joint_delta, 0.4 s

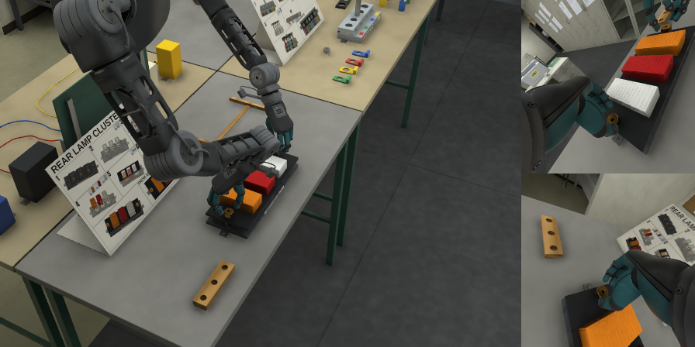R joints 29 14 -83 73 -125 96 34, 250 -80 83, -1 1 -100, -87 -50 0, 32, tips 15 23 125, 24 70 125, 6 70 125, -10 40 66. L joints -7 45 -42 94 49 -24 -25, 333 216 82, 0 0 -100, -67 74 0, 33, tips 15 -22 124, 24 -71 125, 7 -71 125, -10 -40 66. Torso joints 650. Base. Camera 587 -1222 1280, -15 73 -67, 98 20 0

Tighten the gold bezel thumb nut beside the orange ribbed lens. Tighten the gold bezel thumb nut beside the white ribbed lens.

R547457356496414521310500t500500500i500499500m500500500r500500500 L315231776527060427831501t501500500r500499499 B500500500
